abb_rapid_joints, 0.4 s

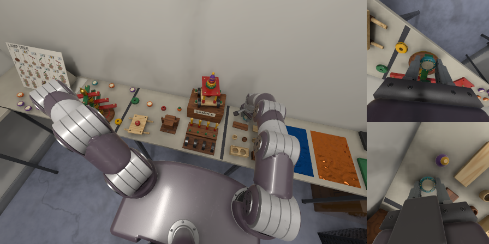R joints 2 80 15 41 -14 36 53, 618 -244 17, 14 -15 -98, -71 -71 1, 39. L joints 64 43 41 58 16 29 -51, 307 627 110, 19 9 -98, -45 89 0, 39. Torso joints 803. Base. Camera 8 19 863, 49 13 -86, 25 -97 0
T_ROB_R: MoveAbsJ [2.5,79.9,14.6,41.5,-14.1,36.1,53.4], vmax, fine, tool0;
T_ROB_R: g_MoveTo 39.3;
T_ROB_L: MoveAbsJ [64.1,43.4,40.7,58.5,15.9,28.5,-50.8], vmax, fine, tool0;
T_ROB_L: g_MoveTo 39.2;
Set_torso [803.4];
Set_base [0.0,0.0,0.0];

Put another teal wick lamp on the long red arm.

T_ROB_R: MoveAbsJ [2.6,79.5,15.0,41.9,-14.2,35.3,53.5], vmax, fine, tool0;
T_ROB_R: g_MoveTo 29.3;
T_ROB_L: MoveAbsJ [64.0,43.5,40.7,58.4,15.8,28.6,-50.7], vmax, fine, tool0;
T_ROB_L: g_MoveTo 56.2;
Set_base [0.0,-0.1,0.0];
